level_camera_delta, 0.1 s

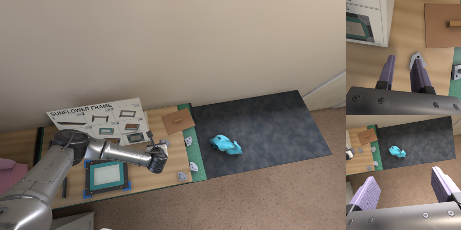R 416 259 -10, -2 85 53, 98 -8 18, 94. L -84 834 164, -10 80 58, 99 1 17, 30. Base. Head 10 68. Camera 933, 0 93 37, 100 0 0

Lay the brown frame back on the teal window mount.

R500500500 L546501540500541499500 B500500500 E499500
